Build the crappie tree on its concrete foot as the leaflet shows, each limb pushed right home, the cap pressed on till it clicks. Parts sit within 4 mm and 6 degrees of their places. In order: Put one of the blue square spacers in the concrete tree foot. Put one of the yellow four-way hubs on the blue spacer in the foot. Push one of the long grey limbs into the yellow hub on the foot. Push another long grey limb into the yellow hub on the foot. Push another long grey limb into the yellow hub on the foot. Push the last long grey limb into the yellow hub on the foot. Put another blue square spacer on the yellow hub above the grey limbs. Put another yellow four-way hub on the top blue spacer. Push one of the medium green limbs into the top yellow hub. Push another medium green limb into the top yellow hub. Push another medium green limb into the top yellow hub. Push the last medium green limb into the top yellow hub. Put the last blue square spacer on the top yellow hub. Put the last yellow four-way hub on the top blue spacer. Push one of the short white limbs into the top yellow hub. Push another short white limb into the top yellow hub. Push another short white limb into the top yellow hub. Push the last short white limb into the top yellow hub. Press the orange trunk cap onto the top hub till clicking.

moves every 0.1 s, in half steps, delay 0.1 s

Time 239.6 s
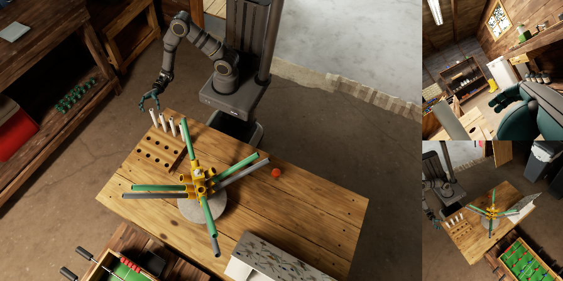C560 R416769451520519404403493479062t510499604i518573606m504573606e460691507

R512524501501490488500
hold
hold
R499500498
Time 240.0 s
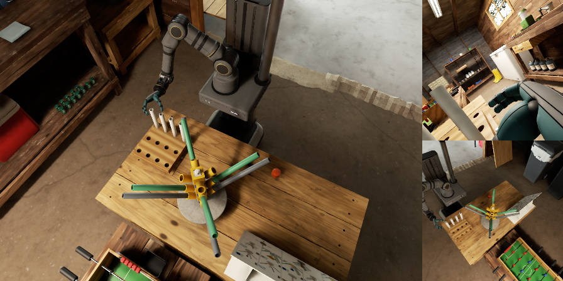C560 R418774451527517405404500473062t510499604i518573606m504573606e457695508

R499500498500500500500
R500500496t503505501i500499500m500497500
R502502483t503511501i500494500m500495500
R504504466t502514501i500490500
R509506457t501511500m500495500
R512506455t500508500i500496500m500495500
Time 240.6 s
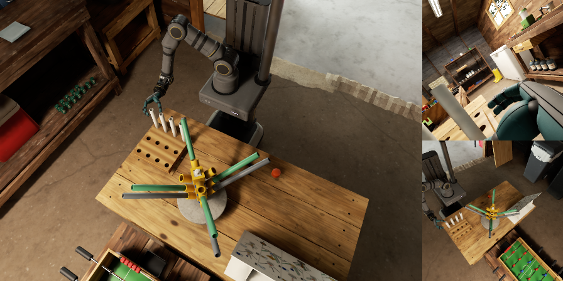C560 R418774449527517405404500473048t513507605i518568606m504569606e457696507

R512508459t500503500i500498500m500495500
R510506463t500499500m500499500
R506504474t500504499i500496499m500498499e497506499
Rt500502500i500500499m500499500
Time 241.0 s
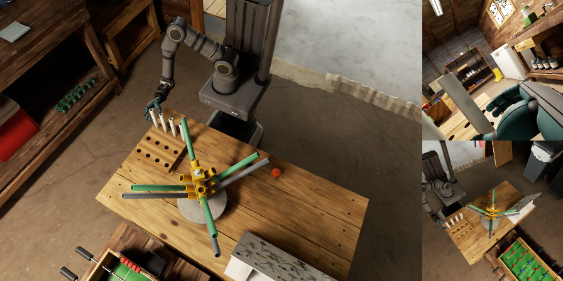C560 R420775441527517405404500473037t513514605i518563606m504564606e456696504

Ri500501500
hold
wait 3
R502500499
hold
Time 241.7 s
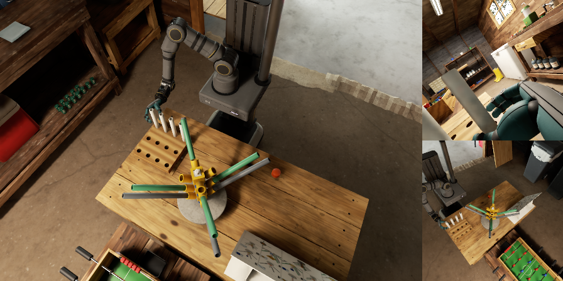C560 R421776440527517405404500473035t513516605i518563606m504563606e456697505

R501500497
hold
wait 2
Rt501508500i500494500m500494500
Rt501515500i501493501m499491501
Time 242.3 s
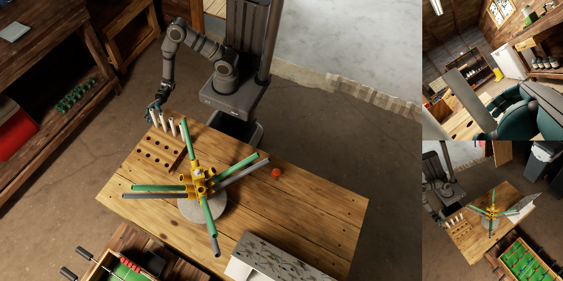C560 R421776439527517405404500473035t513516605i518563606m504563606e456697505

Rt501515500i501489500m499491501
Rt501511499i500488498m500490499
Rt501510499i499486497m500489498
Rt501517496i498484495m500488497
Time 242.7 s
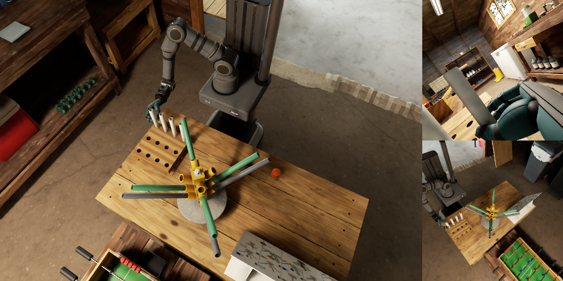C560 R421776439527517405404500473016t514526606i519554606m503555607e456697505

Rt501524493i498485494m500488496
Ri499485494m501486494
Rt500525492i499485494
Rt499526492
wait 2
R500484500
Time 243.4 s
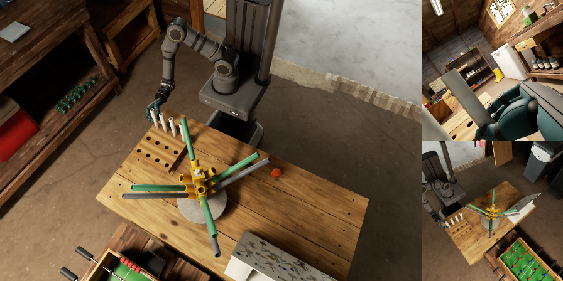C560 R421775439527517405404500473014t512524607i518551605m503552607e456697505

R500466500
R500448500
R499442498
R499446498
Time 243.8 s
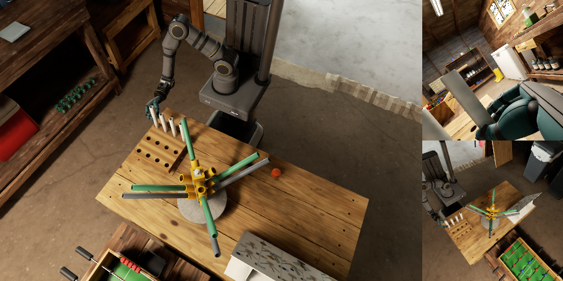C560 R421769440527518405404500473014t511524607i518551605m503552607e458693504

R499454498
R500472500
hold
R501496497
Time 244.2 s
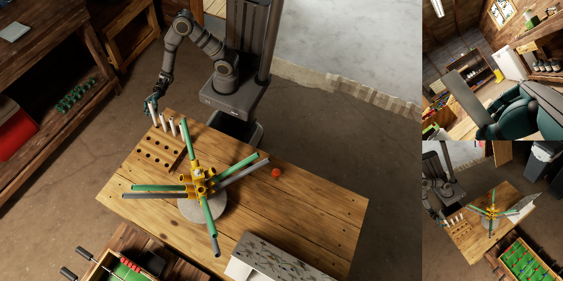C560 R421762440527518405404500473014t511524607i518551605m503552607e464686503

hold
hold
R492480486495492503500
R488458473488484507500
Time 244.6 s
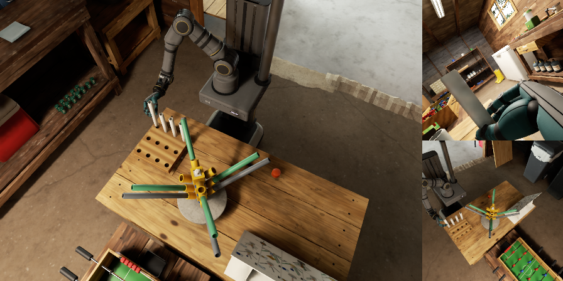C560 R421762439527517405404500473014t511524607i518551605m503552607e464686503

R486432453482476509500
R491416441479472511500
R499406430474470511500
R509402427473468510500
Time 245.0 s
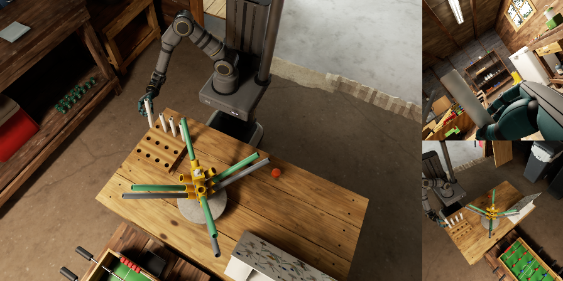C560 R419749431540509409409490459014t511524607i518551605m503552607e464685500

R518402424473468510500
R527404424475468509500
R536408424475468509500
R542410423474468507500
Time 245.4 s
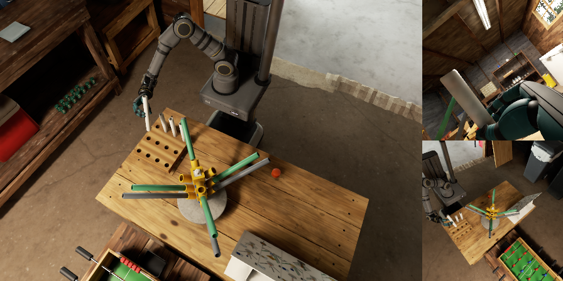C560 R423731418558498418420477444014t511524607i518551605m503552607e464684496

R551414422474468507500e495502478
R559418423473470505500
R564424425473470505500
R570430424475470504500
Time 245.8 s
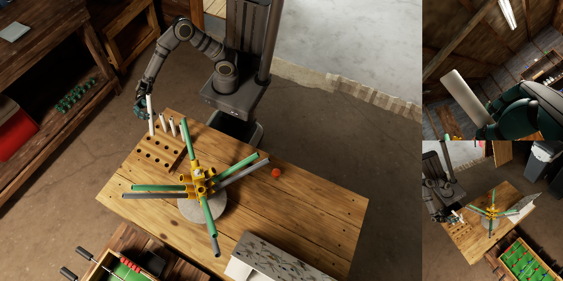C560 R431718406571491430432466435014t511524607i518551605m503552607e463684491

R577436424475468504500
R585442425475468504500
R590452427473468505500
R595462428473470505500
